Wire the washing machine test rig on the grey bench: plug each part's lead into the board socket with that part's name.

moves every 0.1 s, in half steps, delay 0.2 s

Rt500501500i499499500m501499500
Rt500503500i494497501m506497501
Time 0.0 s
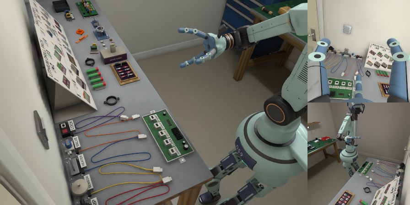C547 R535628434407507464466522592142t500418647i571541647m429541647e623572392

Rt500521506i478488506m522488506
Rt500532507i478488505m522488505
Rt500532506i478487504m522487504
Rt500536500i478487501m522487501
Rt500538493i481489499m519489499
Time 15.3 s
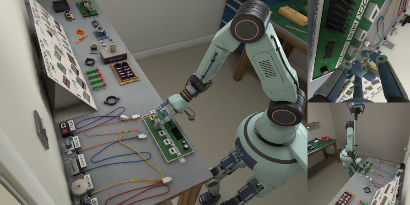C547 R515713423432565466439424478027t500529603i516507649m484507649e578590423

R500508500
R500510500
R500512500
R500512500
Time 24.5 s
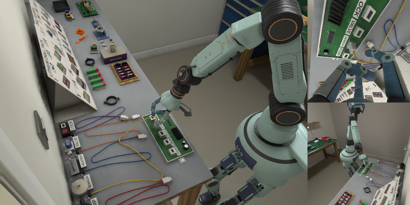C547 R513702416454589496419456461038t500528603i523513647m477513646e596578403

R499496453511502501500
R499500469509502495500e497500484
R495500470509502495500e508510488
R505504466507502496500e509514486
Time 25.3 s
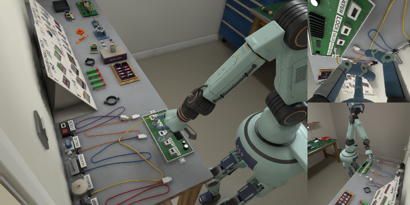C547 R513701396452586516418462456038t500528603i523513647m477513646e597578395

R499500429513512470500
R497502433509512465500
R497500442504510465500
R496500447501510465500
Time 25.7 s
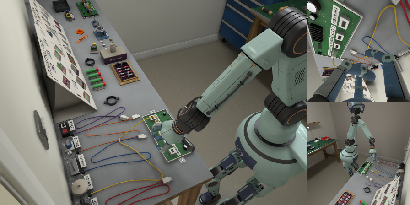C547 R513701383468591527411481460038t500528603i523513647m477513646e590582388

R498500449499508463500
R496500450498508462500
R495502451498508462500
R494506454497506463500
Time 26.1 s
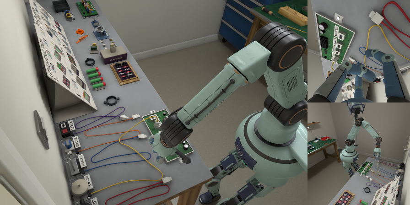C547 R513701372495595530406506466038t500528603i523513647m477513646e579590382

R496508456497506463500
R497512457498506464500
R497520460498506464500
R495528464497508463500
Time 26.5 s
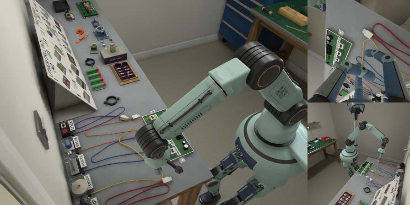C547 R513702362524593528410532470038t500528603i523513647m477513646e567603376

R496536474497508463500
R495544483497506463500
R495540491498506470500
R497530500499504477500
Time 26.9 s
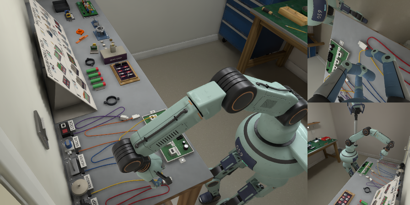C547 R513708354549584524421555474038t500528603i523513647m477513646e554623371

R500518503499502487500
R501508501500502494500
R500502500
hold
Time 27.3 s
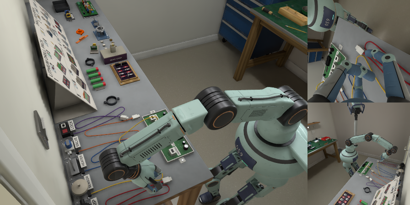C547 R513713354562576522429565475038t500528603i523513647m477513646e550634371

hold
R505508503
R514518507
R519526510
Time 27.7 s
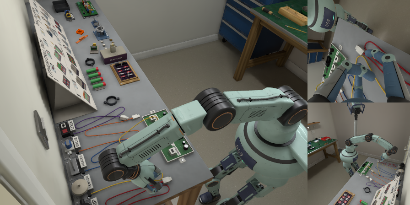C547 R513713354562575522429566475038t500528603i523513647m477513646e550634371

R521526508
R519524507
R517522507
R512516505
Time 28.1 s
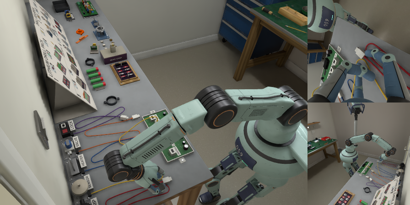C547 R517719356562575522429566476038t500528603i523513647m477513646e550631372

hold
hold
hold
Ri499499500m501500501
